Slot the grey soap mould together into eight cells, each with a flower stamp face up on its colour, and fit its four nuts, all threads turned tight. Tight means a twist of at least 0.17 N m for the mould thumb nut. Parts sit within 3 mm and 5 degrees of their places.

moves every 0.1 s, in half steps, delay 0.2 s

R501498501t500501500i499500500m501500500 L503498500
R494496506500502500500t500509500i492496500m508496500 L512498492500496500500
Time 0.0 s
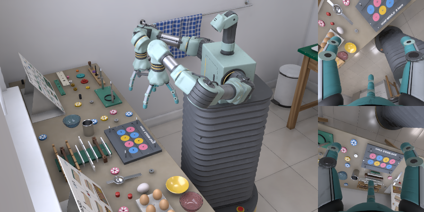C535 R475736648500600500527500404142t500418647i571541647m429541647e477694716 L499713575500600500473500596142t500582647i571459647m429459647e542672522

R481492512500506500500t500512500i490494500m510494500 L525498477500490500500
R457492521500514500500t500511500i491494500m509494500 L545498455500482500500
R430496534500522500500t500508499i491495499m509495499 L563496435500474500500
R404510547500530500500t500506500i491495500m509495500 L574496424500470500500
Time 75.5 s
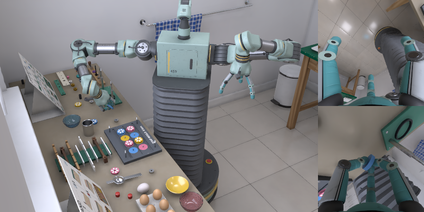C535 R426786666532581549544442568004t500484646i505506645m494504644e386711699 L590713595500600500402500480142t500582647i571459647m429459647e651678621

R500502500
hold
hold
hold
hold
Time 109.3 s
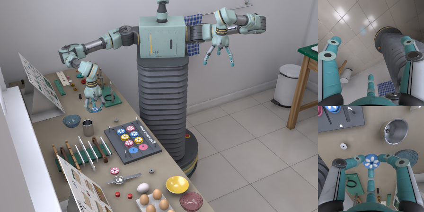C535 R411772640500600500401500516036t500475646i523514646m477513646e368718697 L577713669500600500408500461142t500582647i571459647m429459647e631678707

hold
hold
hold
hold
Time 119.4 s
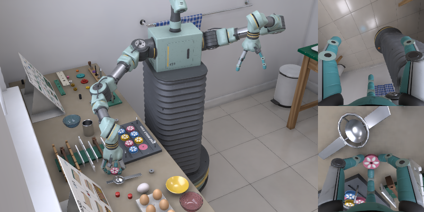C535 R446798548500600500415500553038t500474646i524514646m476514646e425731616 L615713657500600500422500438142t500582647i571459647m429459647e657678708

R500488503
R501470504
R506450506500502500500
R519428512500508500500
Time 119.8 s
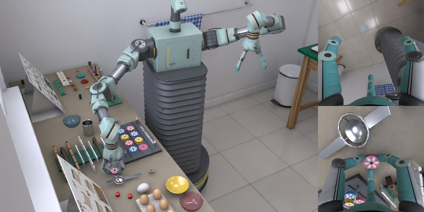C535 R446797548500600500415500553037t500475646i524513646m477514646e425731616 L615713657500600500422500438142t500582647i571459647m429459647e657678708

R539418521500516500500
R567420539500528500500
R589434556500538500500
R604454581500548500500
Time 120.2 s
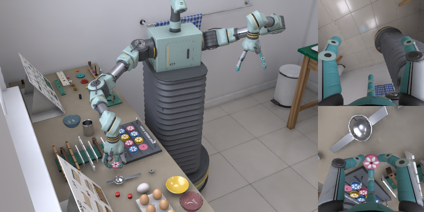C535 R449787550500600500417500556037t500475646i524513646m477514646e423726616 L615712657500600500422500438142t500582647i571459647m429459647e657678708

R602474599500554500500e498524507
R589488617500556500500
R572498622501556499500
R551510617501550499500
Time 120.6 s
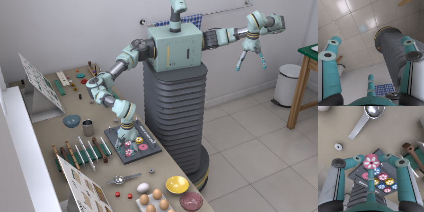C535 R466778562500600499435500576037t500475646i524513646m477514646e421725617 L615713657500600500422500438142t500582647i571459647m429459647e657678708

R535524604501542499500
R521538577501528499500i490496496m509493496
R511548550501518499500
R504546524
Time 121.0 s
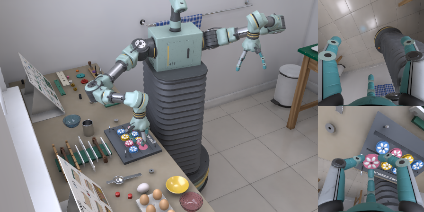C535 R476779582500600499461501592037t500475646i524513646m477514646e418731621 L615713657500600500422500438142t500582647i571459647m429459647e657678708

R501536510
R500520503
hold
R500500503
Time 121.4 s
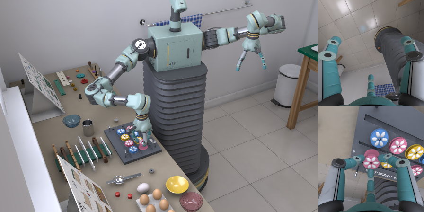C535 R478788589500600500469500595037t500475646i523514646m476513646e417737623 L615713657500600500422500438142t500582647i571459647m429459647e657678708

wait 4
R499498501
R497500503i491495497m510495496
R497504503
R497508503
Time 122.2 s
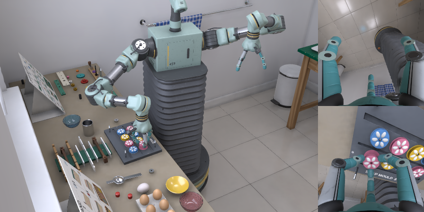C535 R478789589500600500469500595037t500475646i523514646m476513646e417738624 L615713657500600500422500438142t500582647i571459647m429459647e657678708

R499510501
R501512501
R501510501
R500510503
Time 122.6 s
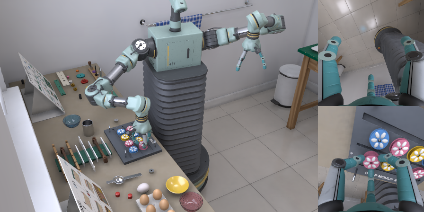C535 R478790589500600500469500595037t500475646i523514646m477513646e417739624 L615713657500600500422500438142t500582647i571459647m429459647e657678708

R499508501
R499508501
hold
R500502503
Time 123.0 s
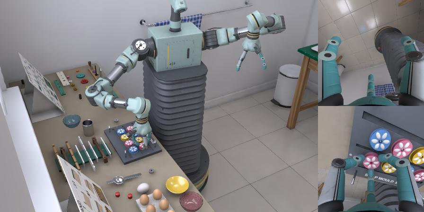C535 R478793589500600500469500595037t500475646i523514646m477513646e417740625 L615713657500600500422500438142t500582647i571459647m429459647e657678708

hold
hold
hold
Rt500505498i493496497m507495497
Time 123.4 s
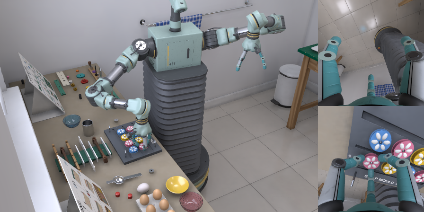C535 R478794589500600500469500595037t500475646i523514646m477513646e417740625 L615713657500600500422500438142t500582647i571459647m429459647e657678708

R500496500t500502499i498499499m502498499
R500494500t500499500i501500500m499500500
R499490501t500498500i502501500m498501500
R497470503t500497500i503502500m497502500
R493448501500504500500t500497500
R472432496500516500500t500496500
R445432491500532500500m499501500
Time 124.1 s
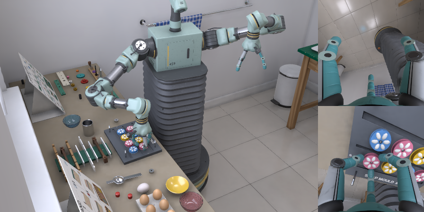C535 R478792589500600500469500595042t500472646i526515646m475514646e417739624 L615713657500600500422500438142t500582647i571459647m429459647e657678708

R403450482500556500500m499501500
R370470477500574500500t500499500
R345488470500588500500i501500501e432484562
R337494470500594500500
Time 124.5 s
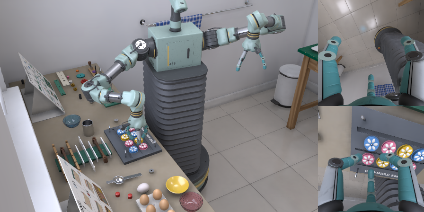C535 R470781587500600500485501599047t500468646i527516646m473516646e411733626 L615713657500600500422500438142t500582647i571459647m429459647e657678708

R334498470500596500500
R335496469501594501500
R345496470501588501500
R359500474500582500500
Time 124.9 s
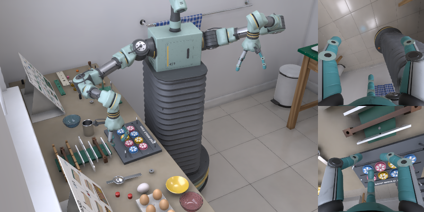C535 R441780582501600500540500592048t500468646i528516647m472516646e399729638 L615712657500600500422500438142t500582647i571459647m429459647e657678708

R383508479499568501500
R408516485499552501500
R448524492500532503500
R476528498
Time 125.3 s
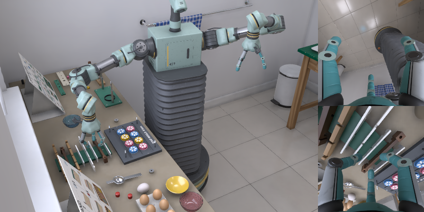C535 R415780576501600500580499559048t500468646i528516647m472516646e394725644 L615712657500600500422500438142t500582647i571459647m429459647e657678708

R496520501
hold
hold
hold
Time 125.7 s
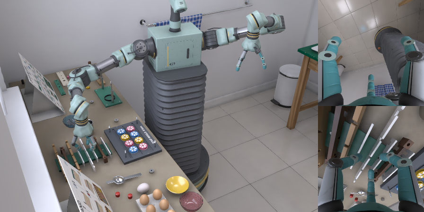C535 R408785575500600501588500547048t500468646i528516647m472516646e394727644 L615712657500600500422500438142t500582647i571459647m429459647e657678708

hold
hold
R501498501
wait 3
Rt500503501i496498500m503498501
R500498506499502499500t500504501i495497500
Rt500504500m504498500
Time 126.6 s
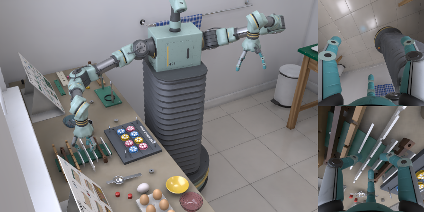C535 R408786575500600500588500548048t500468646i528516647m472516646e394727644 L615712657500600500422500438142t500582647i571459647m429459647e657678708

R500500506t500506500i495497500m505497500
Rt500506500i495497500m505497500
R503502503t500505500i495497500
R501508501t500506500i495497500m505497500
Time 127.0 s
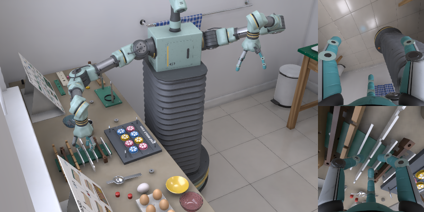C535 R408786575500600500588500547037t500474647i523513647m477514647e394727645 L615712657500600500422500438142t500582647i571459647m429459647e657678708

R501518501t500506500i495497500m505497500
R500524503t500505500i495497500m505497500
R500524503t500506500i495497500m505497500
R500516503t500506500i495497500m505497500
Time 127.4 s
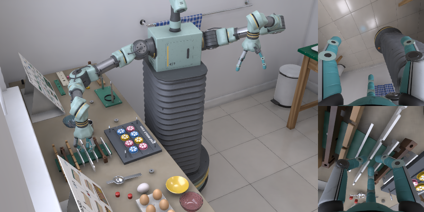C535 R408788575500600500588500547023t500481647i517510647m482510647e394727645 L615712657500600500422500438142t500582647i571459647m429459647e657678708

Rt500506500i495497500m505497500
R499500501t500506500i495497500m505497500
Rt500506500i494497500m505497500
Rt500500499i499499499m506497499
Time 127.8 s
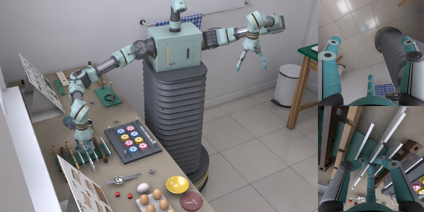C535 R408792575500600500588500547011t500488647i512507647m488507647e394729645 L615712657500600500422500438142t500582647i571459647m429459647e657678708

Rm506496499
Rm506495499
Rt500508497i492495497m505496497
Rt500516494i483490491m513491490
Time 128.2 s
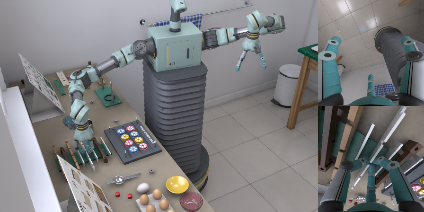C535 R408792575500600500588500547007t500487647i510506647m492506647e394729645 L615712657500600500422500438142t500582647i571459647m429459647e657678708

Rt500522489i476486483m521487482
Rt500521488i478485483m522485481
R501494501
R501490501
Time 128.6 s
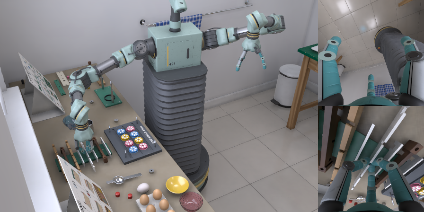C535 R408792575500600500588500547001t500490647i506505646m495505646e394729645 L615712657500600500422500438142t500582647i571459647m429459647e657678708

R501482501
R500464503
R501444504
R507426504
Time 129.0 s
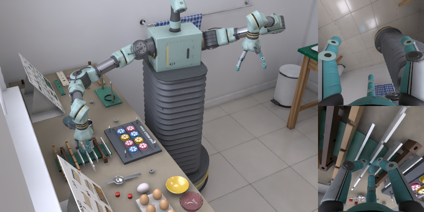C535 R408790575500600500588500547000t500490647i506505646m495505646e394729644 L615712657500600500422500438142t500582647i571459647m429459647e657678708

R518418505
R545426507
R576444513500500503500i479485483m520485483
R611466524
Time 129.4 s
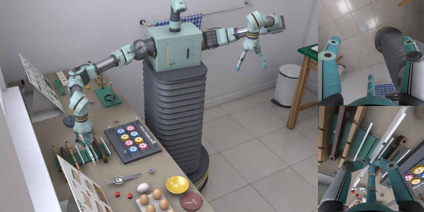C535 R409778575500600500588500547000t500490647i506505646m495505646e393724644 L614712657500600500422500438142t500582647i571459647m429459647e657678708

R633484536500498503500
R643492552499498501500
R643496566497500503500
R635498581t499521487e523520475
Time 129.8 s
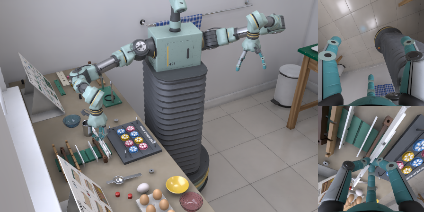C535 R429773579499600499588502547000t500490647i506505646m495505646e395724641 L615713657500600500422500438142t500582647i571459647m429459647e657678708

R622500591500500503500e526516472
R602510593e525518477
R584522586500500500500t499520487m519485484e522520482
R556542565500500500500e512520492
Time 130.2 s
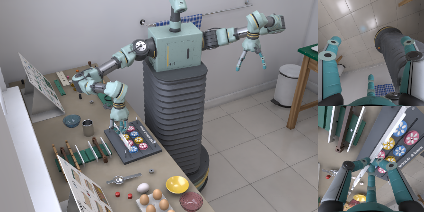C535 R452773593496600498588504547000t500490647i506505646m495505646e399728637 L615712657500600500422500438142t500582647i571459647m429459647e657678708

R534552545
R516548523
R507538510
R500520503
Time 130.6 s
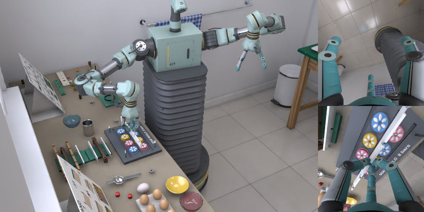C535 R462780604496600498588505547000t500490646i506505646m495505646e402731635 L615713657500600500422500438142t500582647i571459647m429459647e657678708

R499508501t499521488m518485485
hold
Rt499521488
Rt500520488m521486482
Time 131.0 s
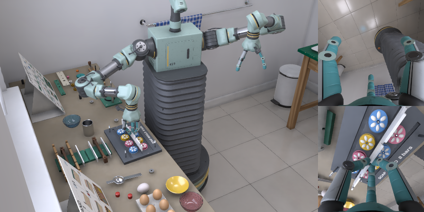C535 R463784604496600498588504547000t500490646i506505646m495505646e402734636 L615712657500600500422500438142t500582647i571459647m429459647e657678708

hold
hold
R501510504495500510500
R503522506491500517500i478486483m521486483
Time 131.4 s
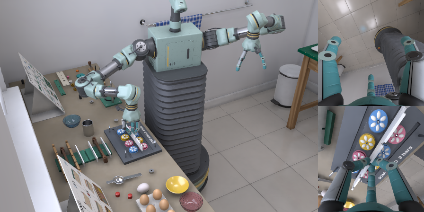C535 R463784604496600498588504547000t500490647i506505646m495505646e402734636 L615713657500600500422500438142t500582647i571459647m429459647e657678708

R504528507491500517500e520506481
R503524506494500511500e513498485
R501514504497500506500
R501508504
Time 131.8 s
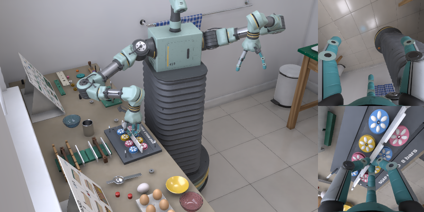C535 R463788605488599494587513547000t500490647i506505646m495505646e404735634 L615713657500600500422500438142t500582647i571459647m429459647e657678708

R503502503e502496496
R503500503502500496500e499492499
R501500499505500490500
R499500496507500487500
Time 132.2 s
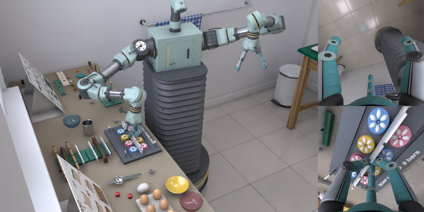C535 R463790605486599493587515547000t500491647i506505646m495505646e405734633 L615712657500600500422500438142t500582647i571459647m429459647e657678708

R497500491507500487500
R499502490506500489500
R500504494503500492500
R500502497
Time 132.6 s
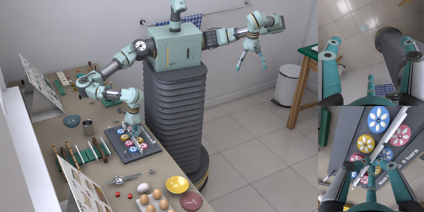C535 R463790604493600497588508547000t500491646i506505646m495505646e403733634 L615712657500600500422500438142t500582647i571459647m429459647e657678708

R500502500
R499502501
hold
hold
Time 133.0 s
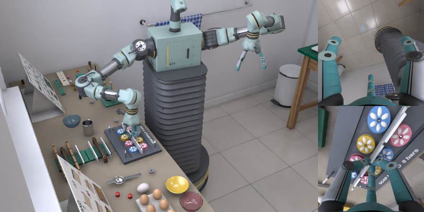C535 R463791604496600498588505547000t500491646i506505646m495505646e402733636 L615712657500600500422500438142t500582647i571459647m429459647e657678708

hold
R501500501t500515492i483489488m516489488
R501498501t500505498i494496497m506496497
R501496501t500499500i501500500m499500500
R501490501t500498500i502501500m498501500
R501472501t500497499i503501499m497501499
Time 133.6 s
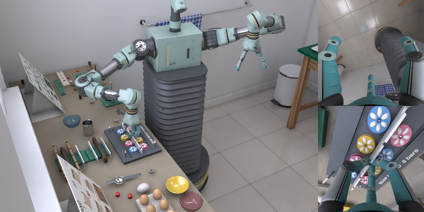C535 R463790604496600498588505547001t500490647i506505646m495506646e402733636 L615713657500600500422500438142t500582647i571459647m429459647e657678708

R497454500t500497499i503502499m497502499
R480444491t500488499i511505500m489505500
R455450479t500487500i514507501m486507501
R422464461501500499500m487505501
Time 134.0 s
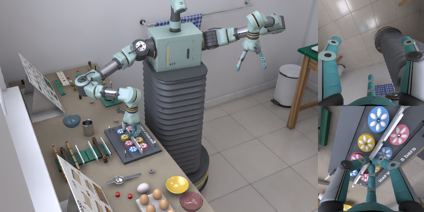C535 R463787604496600498588505547007t500486646i509507646m492507646e402731635 L615713657500600500422500438142t500582647i571459647m429459647e657678708

R393480445
R372490434500500497500i503501500
R363496428500500497500
R360498428
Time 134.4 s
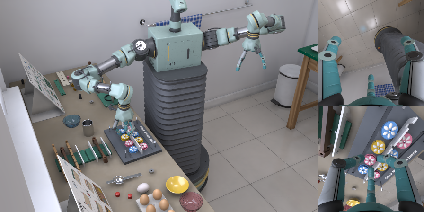C535 R451780598496600499588504547035t500474646i521513647m478513647e396724640 L615713657500600500422500438142t500582647i571459647m429459647e657678708

R360498426500500497500
R360496426
R362496427
R372498434500500500500
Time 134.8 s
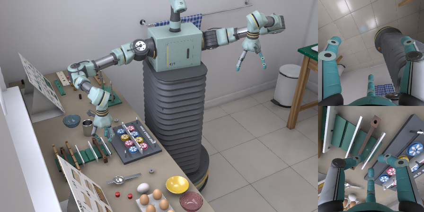C535 R427780585498600499588502547037t500474646i522513646m477513647e391719646 L615712657500600500422500438142t500582647i571459647m429459647e657678708

R385502443500500500500
R409510454500500500500
R430518464
R461524479
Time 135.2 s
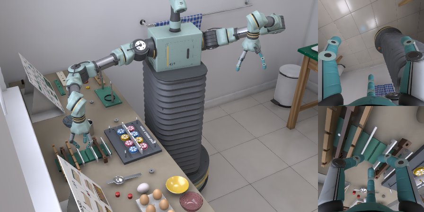C535 R403780573500600500588500547037t500474646i522513646m477513647e394720643 L615712657500600500422500438142t500582647i571459647m429459647e657678708

R483526491
R497518500
hold
hold
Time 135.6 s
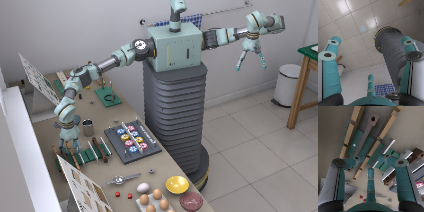C535 R393784568500600500588500547037t500474646i522513646m477513647e397722638 L615712657500600500422500438142t500582647i571459647m429459647e657678708

hold
R501496501
hold
hold
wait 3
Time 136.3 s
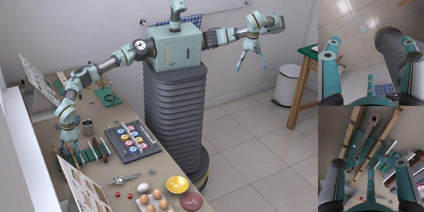C535 R394786567500600500588500547037t500474646i522513646m477513647e397723638 L615712657500600500422500438142t500582647i571459647m429459647e657678708

R503496503
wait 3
R501508504t500504500i497498500m504498500
R501520504500500497500t500505500i496497500m505497500
R503528503t500505500
R503526503t500505500i496497500m505497500
R500516503t500505500i496498500m505497500
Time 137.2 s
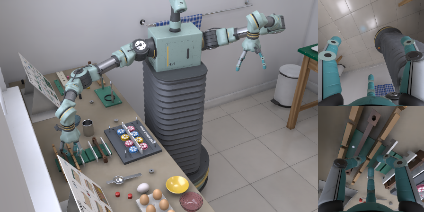C535 R394788568500600500588500547030t500477647i520512647m480511647e397723638 L615712657500600500422500438142t500582647i571459647m429459647e657678708

R500506503t500505500i496498500m505497500
Rt500505500i496498500m505497500
R500498503t500505500i496498500m505497500
Rt500499500i496497500m505497500
